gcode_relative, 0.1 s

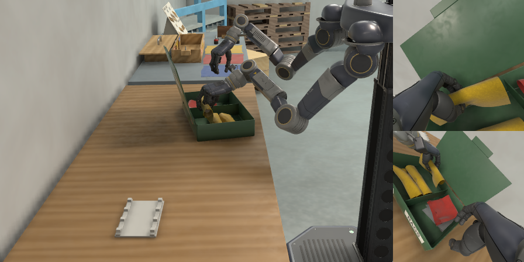R 532 -376 1003, 5 4 -100, 79 61 7, 39, tips 15 20 124, 23 74 125, 6 74 125, -10 40 66, -21 39 59. L 605 -58 935, 41 0 -91, -86 -33 -39, 12, tips 14 -31 123, 26 -59 126, 6 -58 125, -10 -43 56, -22 -42 51. Base. Camera 521 1647 1542, 6 -92 -38, -100 -5 -4

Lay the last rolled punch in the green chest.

T1 G91 G1 X0.0 Y0.0 Z0.0 A0.0 B0.0 C0.0 S39.4
T2 G91 G1 X0.8 Y-0.3 Z-3.3 A-0.1 B-0.3 C-0.3 S0.6
